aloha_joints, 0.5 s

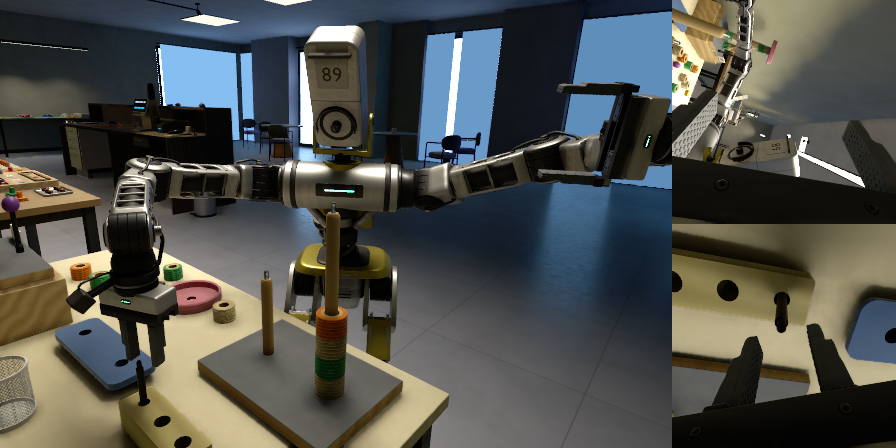R joints 101 38 -107 68 -78 84 41, 553 -272 133, -1 0 -100, -22 -98 0, 40. L joints -55 129 52 37 26 109 -160, 480 343 499, -1 -100 2, 14 2 99, 110. Torso joints 275. Base. Camera 1105 89 533, -96 -9 -28, -10 99 2
[-0.959, 2.256, 0.902, 0.651, 0.448, 1.896, -2.793, 1.00, 1.765, 0.665, -1.875, 1.194, -1.359, 1.465, 0.712, 0.36, 0.275, 0.000, 0.000, 0.000]

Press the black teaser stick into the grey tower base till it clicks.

[-0.960, 2.257, 0.902, 0.649, 0.449, 1.897, -2.793, 1.00, 1.743, 0.654, -1.875, 1.166, -1.363, 1.446, 0.704, 0.36, 0.275, 0.000, 0.000, 0.000]
